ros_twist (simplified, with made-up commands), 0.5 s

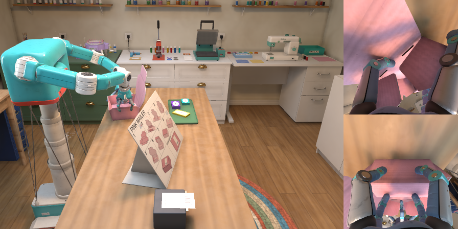R 452 -89 79, -3 25 -97, -79 59 18, 79, tips 0 -46 123, 47 0 123, 0 46 123, -46 0 123. L 423 114 27, 9 -62 -78, 99 12 1, 126, tips 0 98 105, 24 0 122, 0 -98 106, -85 0 117. Base. Camera 565 -1668 773, 10 90 -43, 99 -10 1

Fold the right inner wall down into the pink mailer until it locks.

right_twist: {linear: {x: 0.001, y: -0.007, z: 0.023}, angular: {x: 0.30, y: 0.05, z: -0.01}}
right_gripper: {position: 0.073}
right_thumb: {thumb_x: 0.000, thumb_y: 0.000, thumb_z: 0.000}
right_index: {index_x: 0.000, index_y: 0.000, index_z: 0.000}
right_middle: {middle_x: 0.000, middle_y: 0.002, middle_z: -0.002}
right_ring: {ring_x: 0.000, ring_y: 0.000, ring_z: 0.000}
left_twist: {linear: {x: 0.000, y: 0.000, z: 0.000}, angular: {x: 0.00, y: 0.00, z: 0.00}}
left_gripper: {position: 0.126}
left_thumb: {thumb_x: 0.000, thumb_y: 0.000, thumb_z: 0.000}
left_index: {index_x: 0.018, index_y: 0.000, index_z: 0.001}
left_middle: {middle_x: 0.000, middle_y: 0.001, middle_z: 0.000}
left_ring: {ring_x: 0.000, ring_y: 0.000, ring_z: 0.000}
cmd_vel: {linear: {x: 0.000, y: 0.000}, angular: {z: 0.000}}
